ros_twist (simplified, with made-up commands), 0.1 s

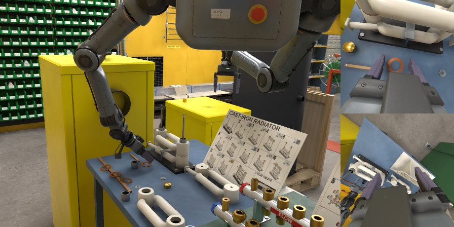R 535 7 347, 0 0 -100, 0 -100 0, 94. L 352 354 38, 45 -50 -74, -75 -66 0, 66. Base. Camera -940 15 608, 95 17 -26, 18 -98 3

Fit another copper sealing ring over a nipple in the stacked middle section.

right_twist: {linear: {x: 0.000, y: 0.000, z: 0.000}, angular: {x: 0.00, y: 0.00, z: 0.00}}
right_gripper: {position: 0.094}
left_twist: {linear: {x: 0.001, y: -0.006, z: -0.048}, angular: {x: 0.00, y: 0.00, z: 0.00}}
left_gripper: {position: 0.066}
cmd_vel: {linear: {x: 0.000, y: 0.000}, angular: {z: 0.00}}
